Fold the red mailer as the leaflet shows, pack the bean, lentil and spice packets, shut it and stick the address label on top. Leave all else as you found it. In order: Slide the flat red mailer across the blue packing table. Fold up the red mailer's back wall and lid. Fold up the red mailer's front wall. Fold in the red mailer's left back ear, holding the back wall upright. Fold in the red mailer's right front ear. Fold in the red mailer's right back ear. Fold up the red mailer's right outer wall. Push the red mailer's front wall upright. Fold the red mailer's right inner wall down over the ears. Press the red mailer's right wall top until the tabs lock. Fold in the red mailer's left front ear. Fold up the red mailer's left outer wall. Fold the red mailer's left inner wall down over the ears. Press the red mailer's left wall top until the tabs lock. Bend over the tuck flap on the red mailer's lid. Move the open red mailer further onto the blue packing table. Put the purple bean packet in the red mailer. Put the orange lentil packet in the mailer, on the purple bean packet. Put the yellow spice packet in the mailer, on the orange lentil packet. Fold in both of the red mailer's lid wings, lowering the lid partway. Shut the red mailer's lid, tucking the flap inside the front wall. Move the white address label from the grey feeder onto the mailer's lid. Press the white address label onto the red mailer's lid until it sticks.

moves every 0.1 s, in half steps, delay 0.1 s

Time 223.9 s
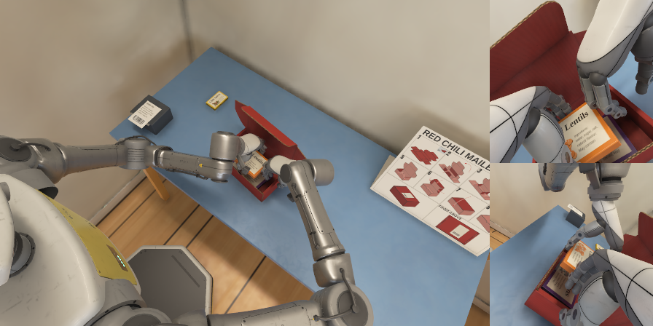C563 R534728349500600500429500570032t515526634i524575635m506575635r488575632e554664248 L515728370500600500429500430080t510500634i525403636m507403635r489403631e416712365

L522532521t498483500
L512546511t498483500
L500556502t498483500
L496558499t498483500
L496548497t498483501e488506498
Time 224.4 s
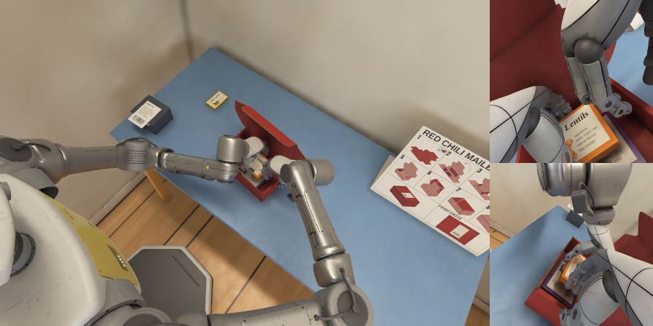C563 R534728349500600500429500570032t515526634i524575635m506575635r488575632e554663248 L519741373500600500429500430080t510499634i525403636m507403635r489403631e415714363

L496534497t498483501e492498509
L496520501t498483501e496494511
L498516502t498483500
L498510500t498483500
L496504497t498483500m500506499
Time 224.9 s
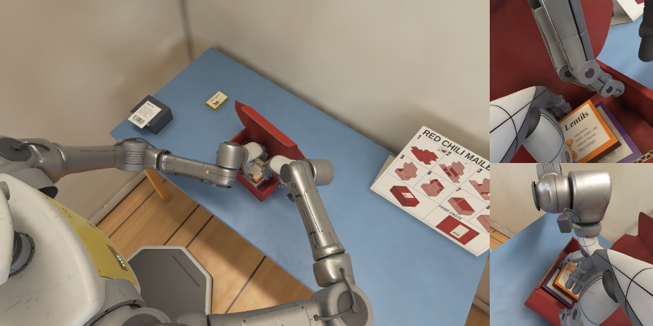C563 R534728349500600500429500570032t515526634i524575635m506575635r488575632e553663248 L519748373500600500429500430080t510500634i525403636m507403635r489403631e413714365

Lt498483500
Lt498483501
Lt498483501
L498500500t499491501i500504500m500503500r500502500
Lt500499500i500501500m500501500r500501500
Lt500501500i500499500m500499500r500499500
Li500499500
Li500499500m500499500r500498500
Lt500501500i500499500m500499500r500498500
Lt499504500i500495500m500495500r500495500
Lt499509499i500490500m500490500r500490500
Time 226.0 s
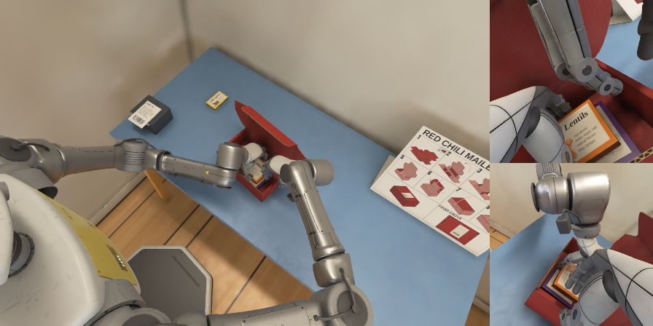C563 R534728349500600500429500570032t515526634i524575635m506575635r488575632e553663248 L518748373500600500429500430085t510502634i525401635m507401635r489400631e413714364

Lt499509498r500491500
Lt499507498
Lt500502499
Lt500498501
Lt501496501
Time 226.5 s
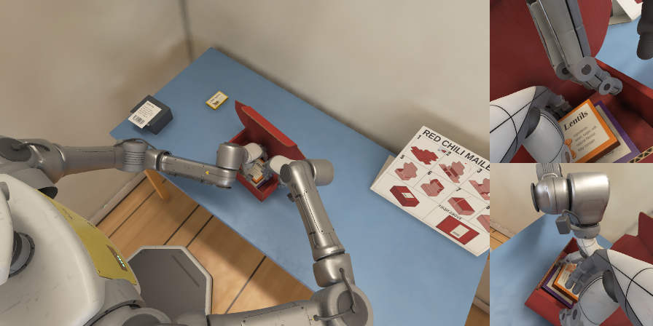C563 R534728349500600500429500570032t515526634i524575635m506575635r488575632e553663248 L518748373500600500429500430104t509511632i525391635m507391635r489391631e413714364

hold
hold
hold
L498488500
L498466500
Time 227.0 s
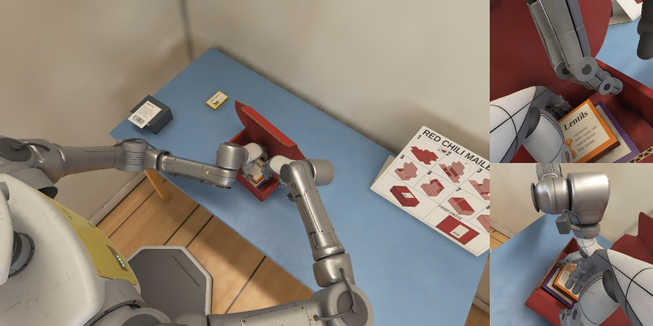C563 R534728349500600500429500570032t515526634i524575635m506575635r488575632e553663248 L518748373500600500429500430100t509508633i525391635m507391635r489390631e413714365

L498440500
L496414499
L489410494
L476434479e508488512
L456462487
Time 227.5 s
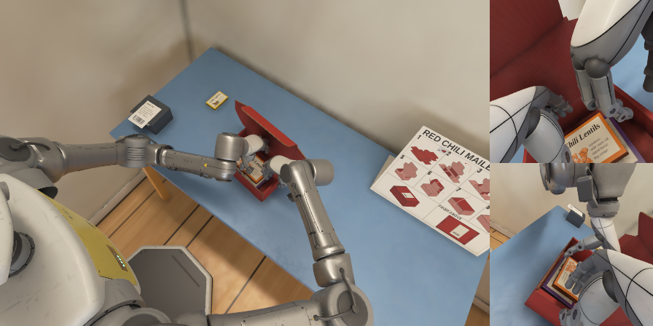C563 R534728349500600500429500570032t515526634i524575635m506575635r488575632e553663248 L517730372501600500429501430100t509508633i525391635m507391635r489390631e416710367

L434482523
L421494557500498502500
L418498571
L418498571500496502500e425498535
L418498569e423496535
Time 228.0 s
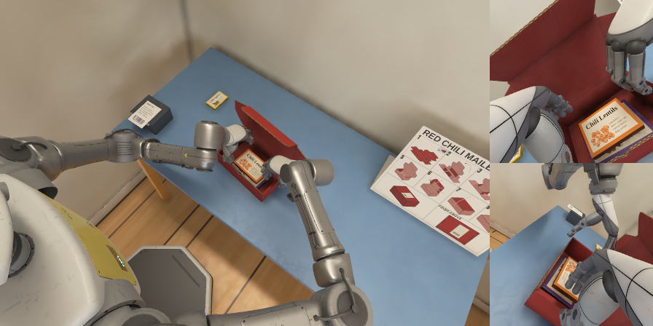C563 R534728349500600500429500570032t515526634i524575635m506575635r488575632e553663248 L499726382500600500430500429100t509508633i525391635m507391635r489390631e398712375

L421496567e422494531
L421496567500498500500e423492525
L421496567500496500500e424488523
L421498567500496500500
L431498576
